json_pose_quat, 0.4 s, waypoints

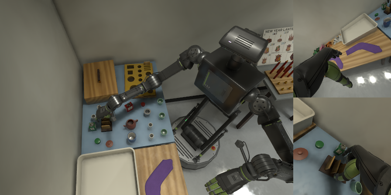R 660 -365 83, 0 0 -100, 86 -50 0, 48, tips 15 4 125, 15 90 125, 6 43 74, -10 40 66, -21 39 60. L 435 338 344, -1 1 -100, -96 29 1, 96, tips 15 12 123, 21 -106 124, 4 -106 125, -13 -107 122, -28 -104 102. Base. Camera 773 257 1236, -33 -43 -84, -80 60 0
{"right": {"position": [0.660, -0.365, 0.083], "rotation": [0.000, -0.867, -0.499, 0.001], "gripper": 0.048, "thumb": [0.015, 0.004, 0.125], "index": [0.015, 0.090, 0.125], "middle": [0.006, 0.043, 0.074], "ring": [-0.010, 0.040, 0.066], "little": [-0.021, 0.039, 0.060]}, "left": {"position": [0.435, 0.338, 0.344], "rotation": [0.000, -0.597, 0.802, 0.005], "gripper": 0.096, "thumb": [0.015, 0.012, 0.123], "index": [0.021, -0.106, 0.124], "middle": [0.004, -0.106, 0.125], "ring": [-0.013, -0.107, 0.122], "little": [-0.028, -0.104, 0.102]}, "base": [0.000, 0.000, 0.000]}

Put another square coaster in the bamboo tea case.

{"right": {"position": [0.657, -0.368, 0.077], "rotation": [-0.002, -0.866, -0.501, -0.001], "ring": [-0.010, 0.040, 0.065]}, "left": {"position": [0.436, 0.338, 0.344]}}
